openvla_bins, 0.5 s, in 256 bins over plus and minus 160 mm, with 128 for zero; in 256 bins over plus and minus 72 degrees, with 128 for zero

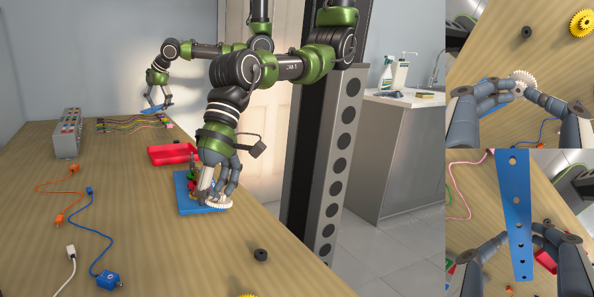R -268 -179 1174, 0 94 33, 96 10 -26, 33, tips 0 -25 145, 12 25 146, -12 25 146. L -7 94 538, 1 91 41, -48 37 -80, 12, tips 0 14 129, 12 -14 131, -12 -15 131. Base. Camera 374, 2 -94 -33

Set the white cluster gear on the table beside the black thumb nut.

128 128 128 128 128 128 37 128 128 128 128 128 128 128 128 128 129 169 137 128 126 127 0 128 128 128 128 128 128 128 128 128 128 128 128
